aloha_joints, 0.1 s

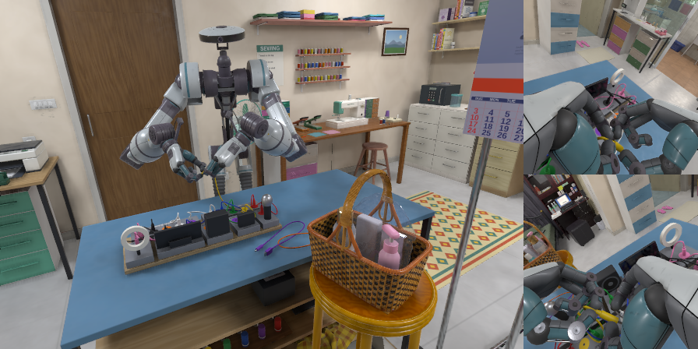R joints 41 40 -20 114 50 -64 77, 714 -156 189, 13 79 -60, 92 -32 -22, 9, tips 24 37 134, 26 79 135, 9 54 92. L joints 61 13 -35 93 60 -76 46, 721 -140 205, -38 -64 -67, -92 32 21, 0, tips 24 -48 133, 27 -69 136, 9 -55 85. Torso joints 519. Base. Camera 1792 -115 576, -92 16 -35, 19 98 -4
[1.063, 0.229, -0.618, 1.616, 1.043, -1.332, 0.808, 0.00, 0.024, -0.048, 0.133, 0.027, -0.069, 0.136, 0.009, -0.055, 0.085, 0.710, 0.706, -0.357, 1.996, 0.871, -1.118, 1.351, 0.08, 0.024, 0.037, 0.134, 0.026, 0.079, 0.135, 0.009, 0.054, 0.092, 0.519, 0.000, 0.000, 0.000]

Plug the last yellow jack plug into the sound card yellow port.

[1.066, 0.233, -0.623, 1.622, 1.032, -1.334, 0.807, 0.00, 0.025, -0.052, 0.132, 0.028, -0.066, 0.134, 0.008, -0.055, 0.085, 0.703, 0.715, -0.349, 1.999, 0.880, -1.115, 1.347, 0.07, 0.024, 0.037, 0.134, 0.026, 0.079, 0.135, 0.009, 0.054, 0.093, 0.519, 0.000, 0.000, 0.000]
